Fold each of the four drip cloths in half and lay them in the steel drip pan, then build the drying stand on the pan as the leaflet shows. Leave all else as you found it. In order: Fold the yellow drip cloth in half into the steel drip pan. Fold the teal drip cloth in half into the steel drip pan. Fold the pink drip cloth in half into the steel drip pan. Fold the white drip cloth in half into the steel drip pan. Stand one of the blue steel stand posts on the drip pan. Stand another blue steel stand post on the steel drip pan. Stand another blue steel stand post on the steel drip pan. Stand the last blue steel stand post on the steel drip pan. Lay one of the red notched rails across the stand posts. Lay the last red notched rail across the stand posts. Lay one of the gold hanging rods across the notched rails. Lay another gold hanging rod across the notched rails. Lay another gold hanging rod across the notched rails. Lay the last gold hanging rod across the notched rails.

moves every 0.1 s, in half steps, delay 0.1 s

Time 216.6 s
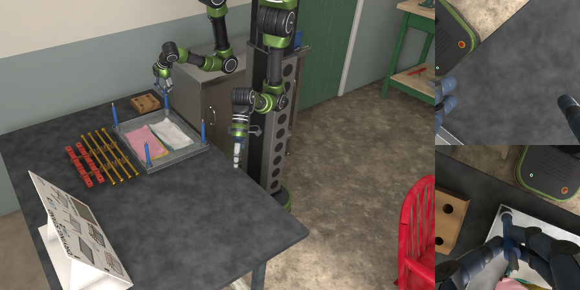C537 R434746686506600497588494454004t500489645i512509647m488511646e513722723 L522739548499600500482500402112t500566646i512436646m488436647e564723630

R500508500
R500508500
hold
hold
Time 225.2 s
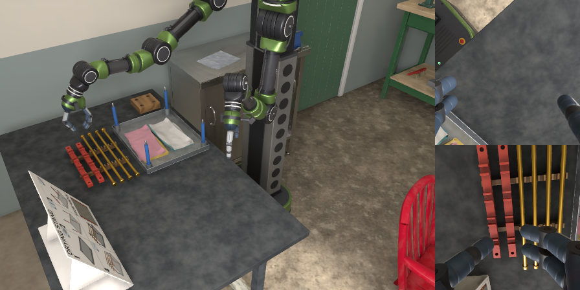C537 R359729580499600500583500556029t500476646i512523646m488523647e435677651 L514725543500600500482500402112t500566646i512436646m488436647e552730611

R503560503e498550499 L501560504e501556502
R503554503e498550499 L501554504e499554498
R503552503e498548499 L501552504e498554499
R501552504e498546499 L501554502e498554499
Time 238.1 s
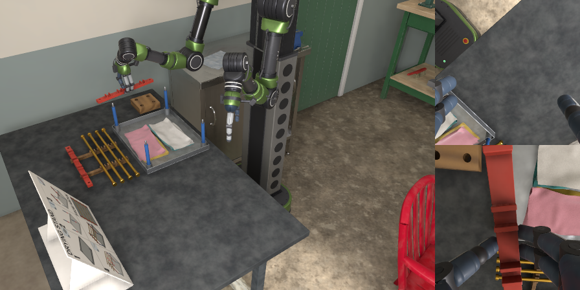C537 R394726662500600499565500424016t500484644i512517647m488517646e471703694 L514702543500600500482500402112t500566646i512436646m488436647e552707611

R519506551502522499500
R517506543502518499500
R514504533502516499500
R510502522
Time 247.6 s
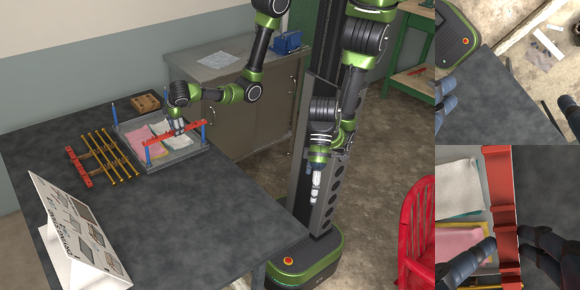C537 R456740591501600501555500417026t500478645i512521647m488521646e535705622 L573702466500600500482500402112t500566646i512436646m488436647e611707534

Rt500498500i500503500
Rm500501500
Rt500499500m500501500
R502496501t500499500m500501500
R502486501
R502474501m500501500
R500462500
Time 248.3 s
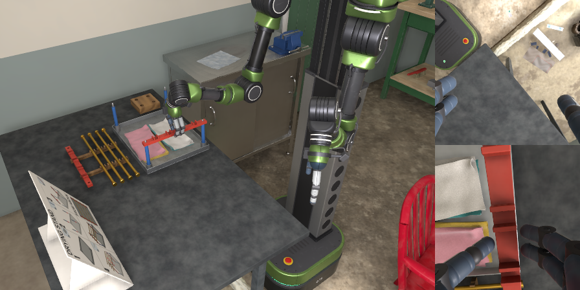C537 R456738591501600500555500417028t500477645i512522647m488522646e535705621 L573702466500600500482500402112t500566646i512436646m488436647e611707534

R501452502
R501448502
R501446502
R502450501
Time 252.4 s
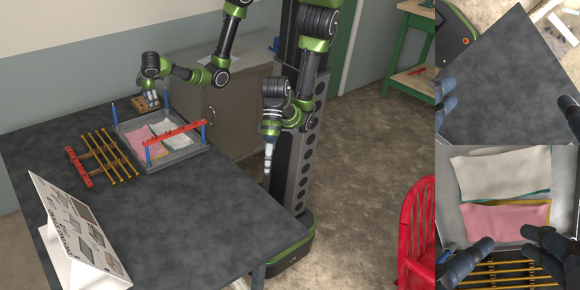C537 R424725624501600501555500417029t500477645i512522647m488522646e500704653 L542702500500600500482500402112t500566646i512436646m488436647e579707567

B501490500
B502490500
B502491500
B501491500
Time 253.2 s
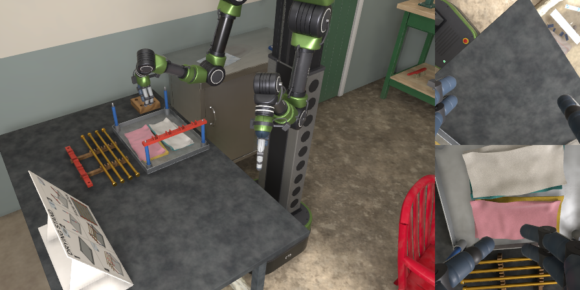C537 R420725629501600500555500417029t500477645i512522647m488522646e495704658 L537702505500600500482500402112t500566646i512436646m488436647e574707573

B501495500
B501496500
B500497500
hold
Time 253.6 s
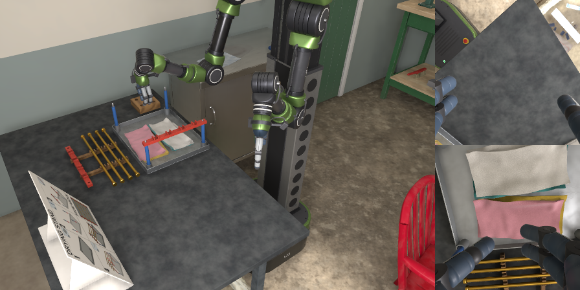C537 R418725631501600500555500417029t500477645i512522647m488522646e493704659 L536702506500600500482500402112t500566646i512436646m488436647e573707574

hold
hold
hold
hold
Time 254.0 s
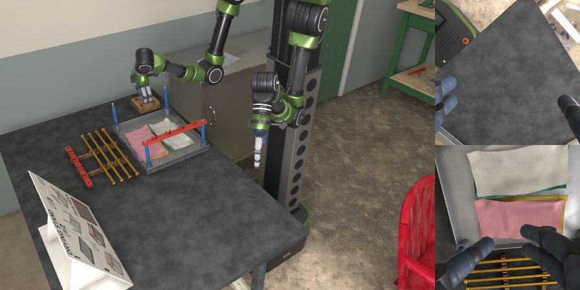C537 R418724631501600500555500417029t500477645i512522647m488522646e493704659 L536702506500600500482500402112t500566646i512436646m488436647e573707574

hold
hold
hold
hold
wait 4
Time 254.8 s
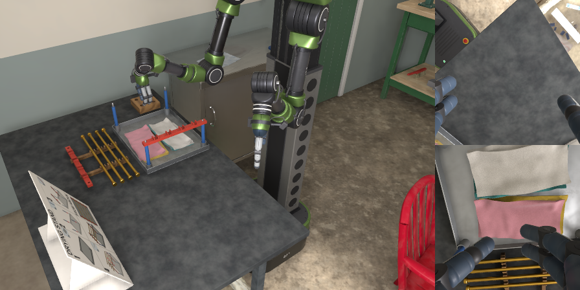C537 R418725631501600501555500417029t500477645i512522647m488522646e493704659 L536702506500600500482500402112t500566646i512436646m488436647e573707574

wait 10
B500499500
B500496500
B500493500
B499492500
B499493500
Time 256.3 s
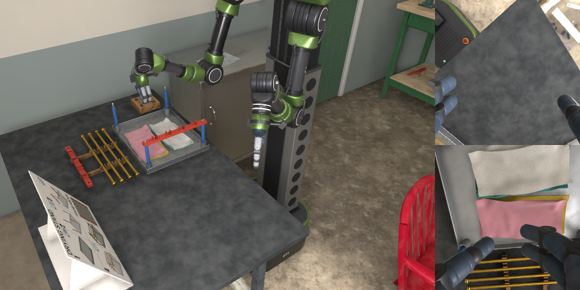C537 R417724633501600501555500417029t500477645i512522647m488522646e492704661 L535702508500600500482500402112t500566646i512436646m488436647e572707576

hold
hold
hold
hold
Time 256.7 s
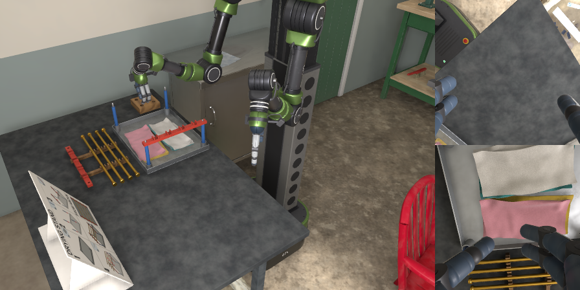C537 R417725634501600500555500417029t500477645i512522647m488522646e492704662 L534702509500600500482500402112t500566646i512436646m488436647e572707577

hold
hold
hold
hold
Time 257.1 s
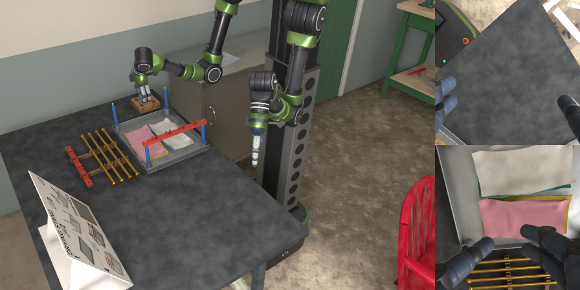C537 R417725634501600501555500417029t500477645i512522647m488522646e492704662 L534702509500600500482500402112t500566646i512436646m488436647e572707577

hold
hold
hold
hold
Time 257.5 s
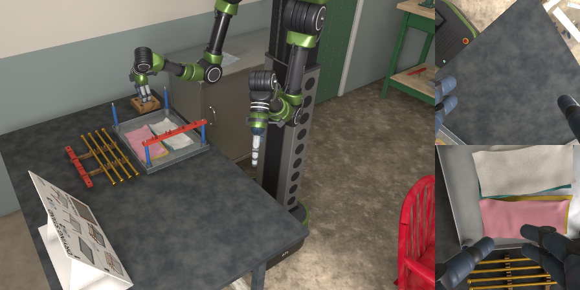C537 R417725634501600501555500417029t500477645i512522647m488522646e492704662 L534702509500600500482500402112t500566646i512436646m488436647e572707577

hold
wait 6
B497494499
B492483497
B487473495
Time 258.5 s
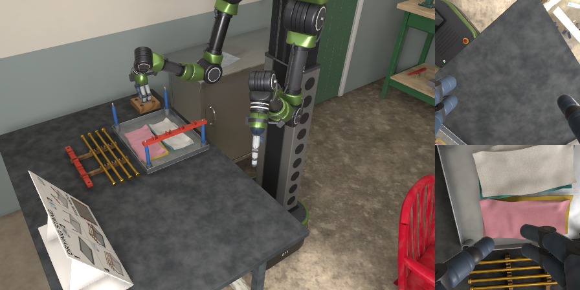C537 R416724637501600501555500417029t500477645i512522647m488522646e491704665 L533703512500600500482500402112t500566646i512436646m488436647e571707580

B487473494
B492482496
B498487499
B502480500
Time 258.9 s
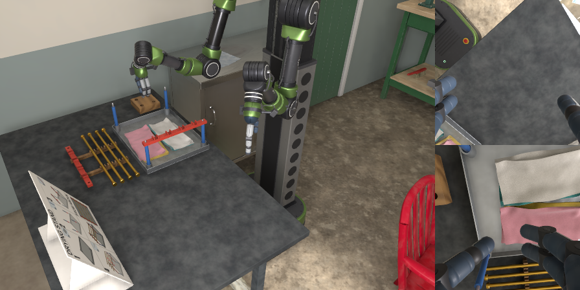C537 R414725650501600499554499416029t500477645i512522647m488522646e490704675 L530701524500600499481499402112t500566646i512436646m488436647e568707589

B504466500
B505455500
B505451500
B504455500
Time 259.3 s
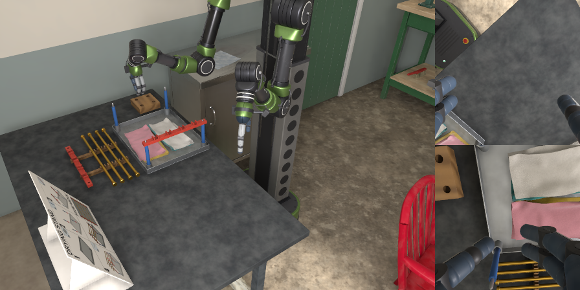C537 R404725659501600501554500416029t500477645i512522647m488522646e479704688 L519702533500600500481500402112t500566646i512436646m488436647e558707601

B502468500
hold
hold
hold
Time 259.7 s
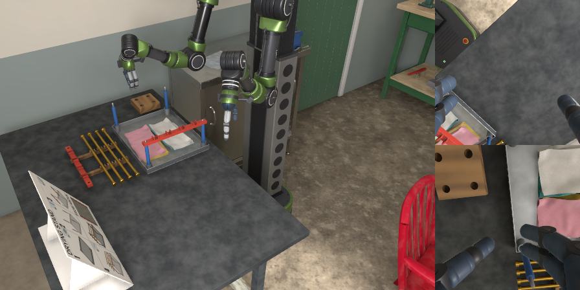C537 R399724667501600500554500416029t500477645i512522647m488522646e474704694 L514702540500600500481500402112t500566646i512436646m488436647e553707608

hold
hold
hold
hold
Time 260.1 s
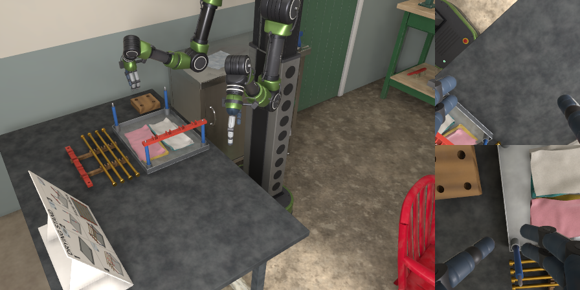C537 R399725667501600500554500416029t500477645i512522647m488522646e474704694 L514702540500600500481500402112t500566646i512436646m488436647e553707607

hold
hold
hold
hold
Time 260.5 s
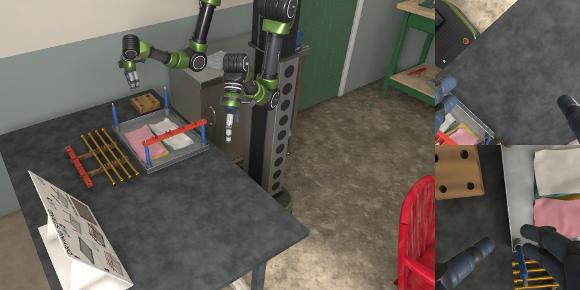C537 R399724666501600501554500416029t500477645i512522647m488522646e474704694 L514702540500600500481500402112t500566646i512436646m488436647e553707607

hold
hold
R493496490500494500500
R486490475501488502500
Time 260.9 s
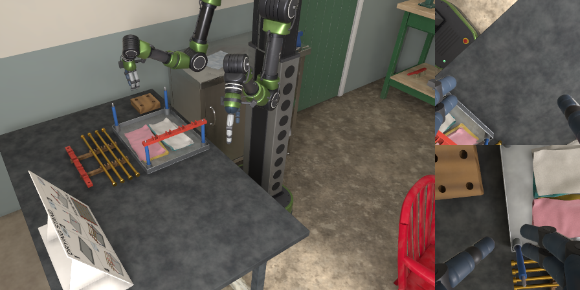C537 R399725666501600501555500416029t500477645i512522647m488522646e474704694 L514702540500600500481500402112t500566646i512436646m488436647e553707607

R480484460499482502500
R478482452499480502500
R474482447499478502500
R471480444499476502500
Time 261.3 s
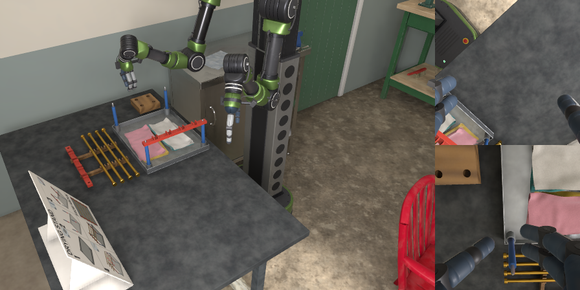C537 R395722659500600500563500423029t500477645i512522647m488522646e470702690 L514702540500600500481500402112t500566646i512436646m488436647e553707607

R471480442499474502500
R468478439499472502500
R467478435499470504500
R464476431497468505500
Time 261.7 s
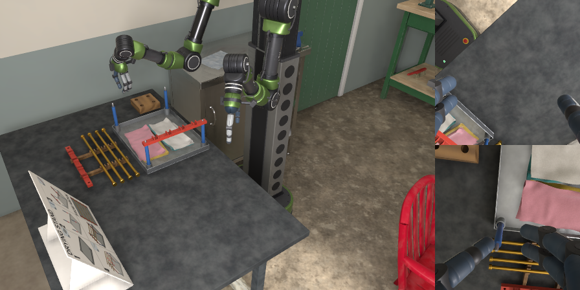C537 R389719649499600500574501433029t500477645i512522647m488522646e466699684 L514702540500600500481500402112t500566646i512436646m488436647e553707607

R462476428497468505500
R462474428497466503500
R462474428499466502500
R462474426497464505500
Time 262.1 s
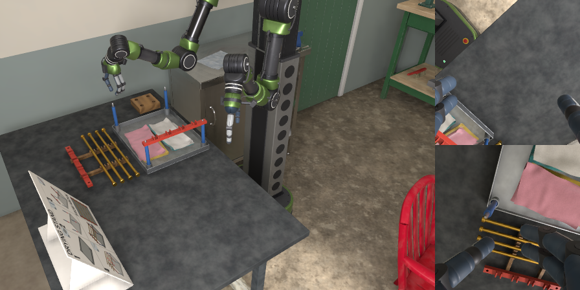C537 R383715636498600499586502449029t500477645i512522647m488522646e461695678 L514702540500600500481500402112t500566646i512436646m488436647e553707607

R459474424497464505500
R459476422497464505500
R458474425497464505500
R459476424497462505500
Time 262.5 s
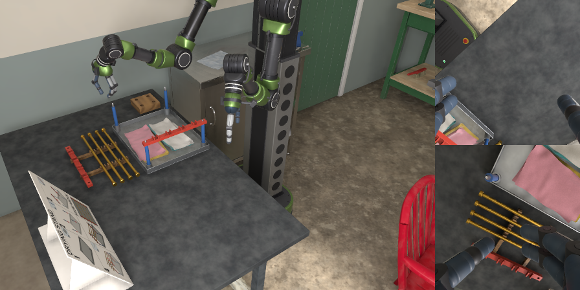C537 R376711623496600498594503467029t500477645i512522647m488522646e455689672 L514702540500600500481500402112t500566646i512436646m488436647e553707608

R459476424497462505500
R459476424500462506500
R460476426500462506500
R461476428500462508500
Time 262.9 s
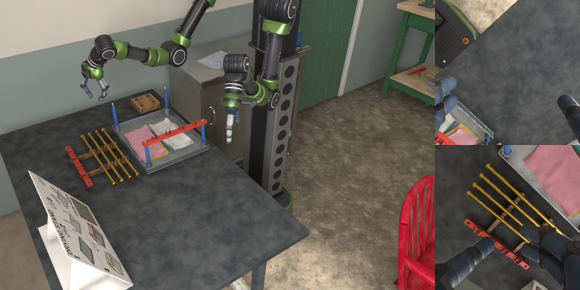C537 R368707609494600496599506491029t500477645i512522647m488522646e450683665 L514702540500600500481500402112t500566646i512436646m488436647e553707608

R461478430498462509500
R464478431498462509500
R465478435498464507500
R465480437500464506500
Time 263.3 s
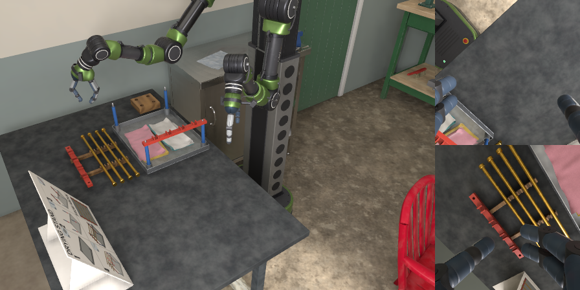C537 R363704599491599495599510510029t500477645i512522647m488522646e446676660 L514702540500600500481500402112t500566646i512436646m488436647e553707608

R466480439500466506500
R468482440500466506500
R469482444500468506500
R470482446498468507500
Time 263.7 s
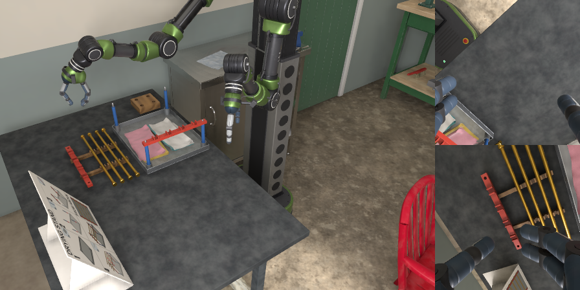C537 R357702588489599494595512529029t500477645i512522647m488522646e441667655 L514702540500600500481500402112t500566646i512436646m488436647e553707608

R472484452498470507500
R475484455500472506500
R476486459500476506500
R479486462499476504500
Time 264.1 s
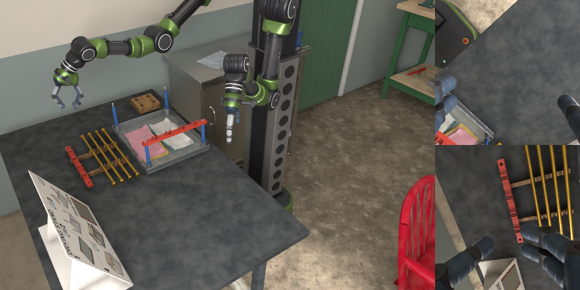C537 R352699580487599492588515544029t500477645i512522647m488522646e438659651 L514702540500600500481500402112t500566646i512436646m488436647e553707608

R480488466499478504500
R483490471499480504500
R489492482
hold
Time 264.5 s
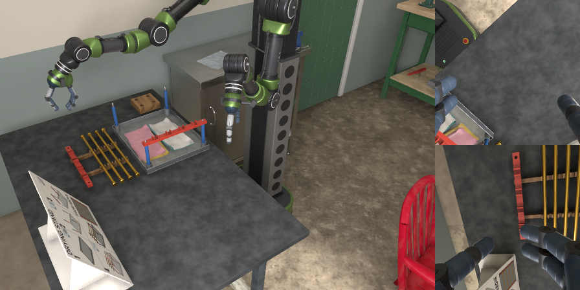C537 R349698574486599491583517554029t500477645i512522647m488522646e435650649 L514702540500600500481500402112t500566646i512436646m488436647e553707608

R500496500
hold
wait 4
R504498505
hold
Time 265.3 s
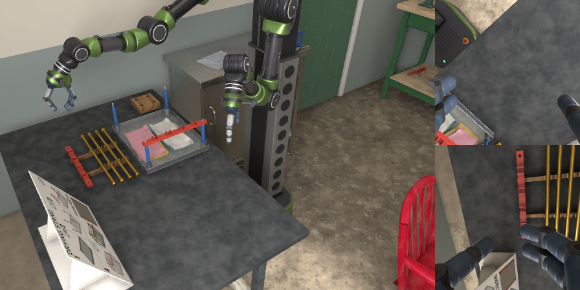C537 R349698574486598490582517554029t500477645i512522647m488522646e434650649 L514702540500600500481500402112t500566646i512436646m488436647e553707608

hold
hold
hold
R503502503 L501504502
R503510503e498506499 L501512502e498512499
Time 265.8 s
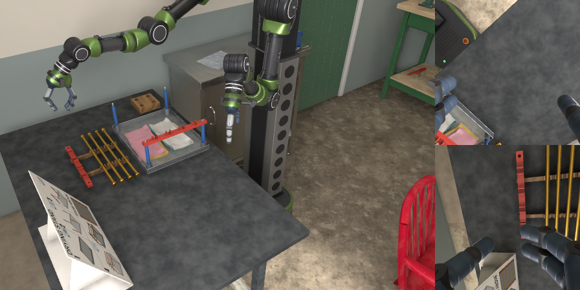C537 R349698574486598490582517554029t500477645i512522647m488522646e435650649 L514702540500600500481500402112t500566646i512436646m488436647e553707608

R503524503e498520499 L501524502e497526497
R504536505e498534499 L501536504e496540495
R501546504e498542499 L501546502e497548497
R501556504e498546499 L501556502e501552502
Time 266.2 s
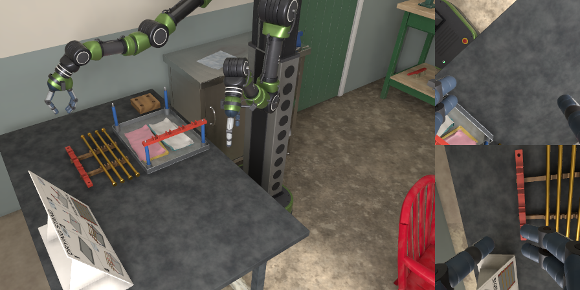C537 R349703574486598490582517554029t500477645i512522647m488522646e435656649 L514708540500600500481500402112t500566646i512436646m488436647e553713608

R501562504e498548499 L502564501e504554505
R503562503e498548499 L503564503e504556505
R503558503e498548499 L503558503e501556502
R503554503e498548499 L501554502e498556499
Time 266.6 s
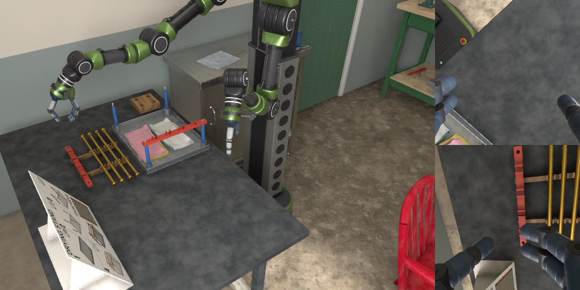C537 R349714574486598490582517554029t500477645i512522647m488522646e435665649 L515718540500600500481500402112t500566646i512436646m488436647e554722609

R503554503e498548499 L501552502e497554497
R501552504e498548499 L501552502e497554497
R501552504e498548499 L501554502e498554499
R501550504e498548499 L501552502e497554497
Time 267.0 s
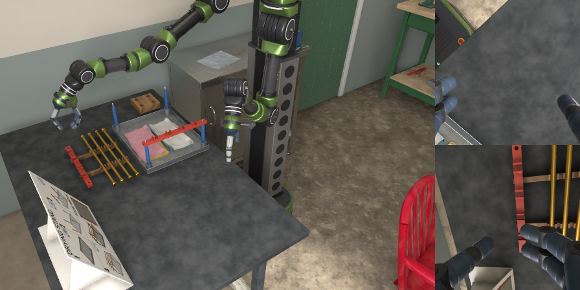C537 R349723574486598490582517554029t500477645i512522647m488522646e435674649 L514727540500600500481500402112t500566646i512436646m488436647e554731609

R503552503e498548499 L501554502e498554499
R503552503e498548499 L501552502e497554497
R503554503e498548499 L501554502e499554498
R503552503e498546499 L501552502e498554499
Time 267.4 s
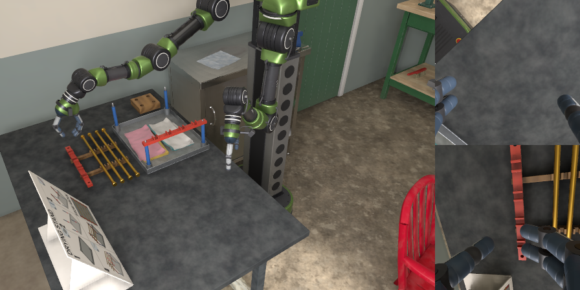C537 R349732574486598490582517554029t500477645i512522647m488522646e435683649 L514736540500600500481500402112t500566646i512436646m488436647e554740609

R503550503e498546499 L503550503e497552497
R501550504e498546499 L503550503e498554499
R501550504e498548499 L503552503e498554499
R501552504e498548499 L501552502e497554497
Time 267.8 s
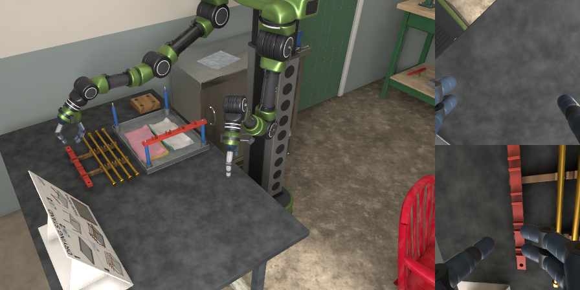C537 R349740574486598490582517554029t500477645i512522647m488522646e435691649 L515745540500600500481500402112t500566646i512436646m488436647e554749609

R503550503e498548499 L501552502e497554497
R502552501e498548499 L501552502e497554497
R502552501e498548499 L501552502e497554497
R503552503e498548499 L501552502e497554497
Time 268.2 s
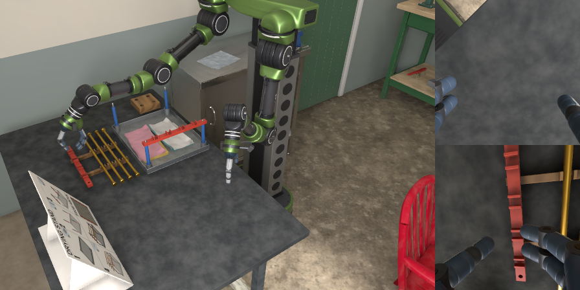C537 R349749574486598490582517554029t500477645i512522647m488522646e435700649 L515754540500600500481500402112t500566646i512436646m488436647e554758609

R501552504e498548499 L501552502e498554499
R501550504e498548499 L501552502e497554497
R501546504e498548499 L501546502e494554493
R503536503e498544499 L501538502e492550488
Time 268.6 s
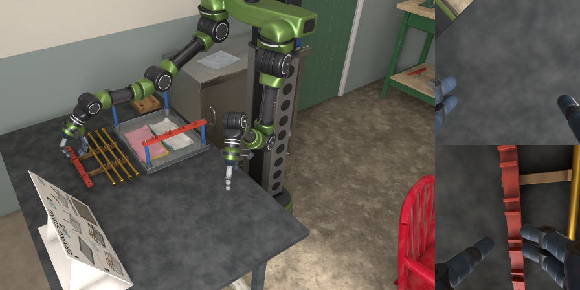C537 R349758574486598490582517554029t500477645i512522647m488522646e434709649 L514762540500600500481500402112t500566646i512436646m488436647e554767609

R502524501e498530499 L501524502e493536490
hold
L502504501
hold
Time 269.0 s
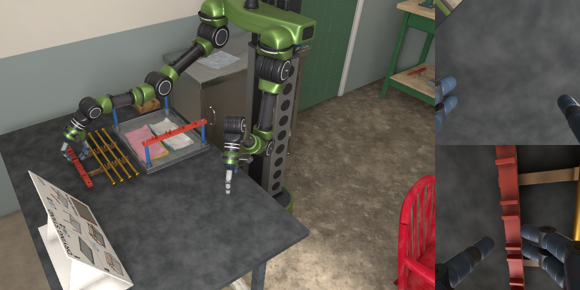C537 R349761574486598490582517554029t500477645i512522647m488522646e434714649 L514765540500600500481500402112t500566646i512436646m488436647e553771607

hold
hold
R503506503t500499500i500501500m500501500
R503512503t500498500i500502500m500502500
R505520503
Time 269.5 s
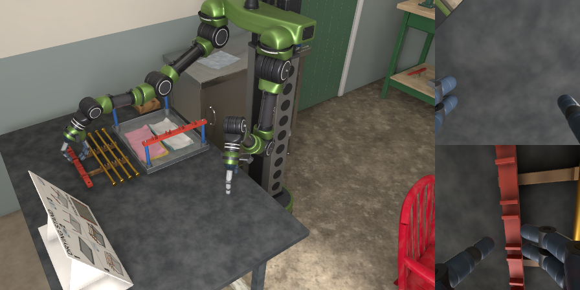C537 R349762574486598490582517554030t500476645i512523647m488523646e435714649 L515766540500600500481500402112t500566646i512436646m488436647e553771607

R504524501
R504526501
R502528501
R503528503
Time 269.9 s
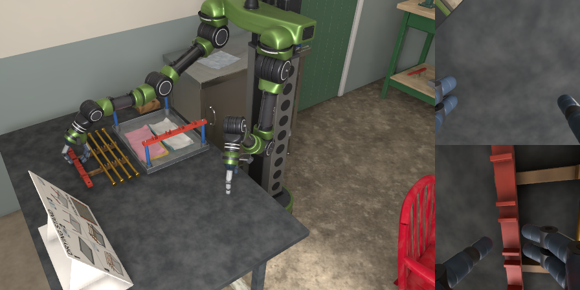C537 R349766574486598490582517554032t500475645i512524647m488524646e435714649 L515766540500600500481500402112t500566646i512436646m488436647e553771607

R503528503
R503524503
R503520503
hold
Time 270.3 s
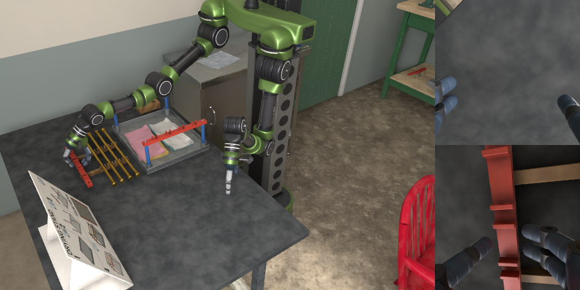C537 R349770574486598490582517554032t500475645i512524647m488524646e435714649 L515766540500600500481500402112t500566646i512436646m488436647e553771607

hold
R501500504
hold
hold
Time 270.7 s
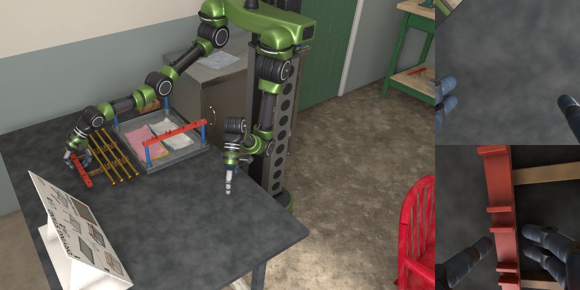C537 R349772574486598490582517554032t500475645i512524647m488524646e435714649 L515766540500600500481500402112t500566646i512436646m488436647e553771607

hold
Rt500504500i500495500m500496500
Rt500505500
Ri500495500m500495500
Rt500505500i500495500m500495500
